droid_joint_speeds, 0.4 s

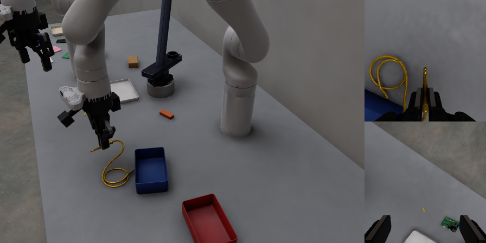R joints 31 13 -2 105 0 61 147, 374 -129 1036, 0 0 -100, 0 -100 0, 85. L joints 16 35 -27 113 26 37 -39, 387 99 879, 1 0 -100, -35 -94 0, 7. Camera 845 650 1430, -68 -45 -59, -55 84 -1

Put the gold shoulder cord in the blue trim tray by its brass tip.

[0.00, 0.00, 0.00, 0.00, 0.00, 0.00, 0.00, 0.00, -0.28, -0.39, -0.12, -0.32, -0.42, 0.65, 0.13, 0.99]
